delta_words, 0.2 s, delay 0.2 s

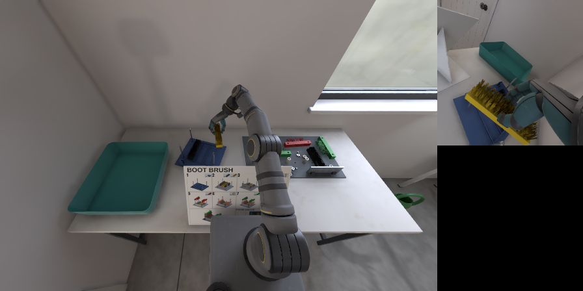R -2 535 542, 3 98 -18, -100 1 -9, 25, tips 13 21 104, 20 59 105, 6 59 105. Base. Head 0 50. Camera 748, 0 77 64, 100 0 0

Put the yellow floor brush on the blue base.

R left 93 up 38 away 16 tipaway 1 cw 22 tipleft 1 close 15t501512497i499493499m499494498 B500500500
